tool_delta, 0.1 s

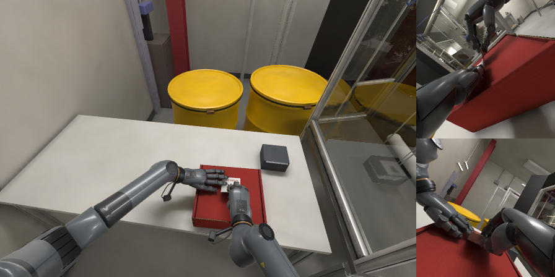R 85 639 337, -7 76 65, 14 -64 76, 0, tips 17 40 123, 24 54 124, 6 56 124, -13 48 120. L -16 723 405, 30 94 14, -95 31 -9, 28, tips 58 -103 74, 33 -143 96, 6 -153 102, -22 -144 97. Base. Head 7 46. Camera 770, 0 72 70, 100 0 0

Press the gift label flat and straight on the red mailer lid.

R500500501500500500505t500496500i500504500m500504500r500505500 L500502504498500500497i499504504m500503503r500501500 B500500500
